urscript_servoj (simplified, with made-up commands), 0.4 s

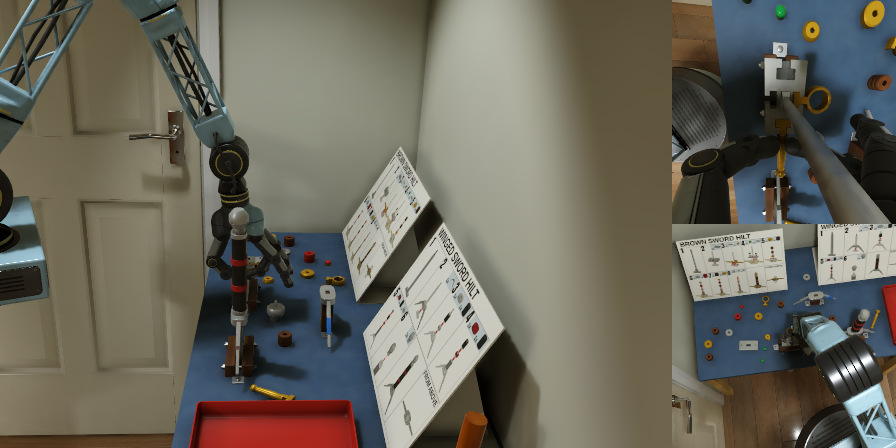R joints -13 29 -17 129 20 18 3, 581 -22 87, 10 -4 -99, 92 -38 11, 5, tips 0 -17 158, 30 95 176, 0 11 161, -30 95 176. Torso joints 448. Camera 113 -1361 791, 42 82 -37, 90 -44 4
servoj([-0.2312, 0.5036, -0.2950, 2.2524, 0.3493, 0.3153, 0.0461])
rq_move(247)
set_thumb([0.000, -0.017, 0.158])
set_index([0.030, 0.095, 0.176])
set_middle([0.000, 0.011, 0.161])
set_ring([-0.030, 0.095, 0.176])
set_torso([0.448])

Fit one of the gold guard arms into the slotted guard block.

servoj([-0.2317, 0.5045, -0.2955, 2.2521, 0.3490, 0.3149, 0.0467])
rq_move(237)
set_thumb([0.000, -0.022, 0.158])
set_index([0.030, 0.096, 0.176])
set_middle([0.000, 0.015, 0.161])
set_ring([-0.030, 0.096, 0.176])
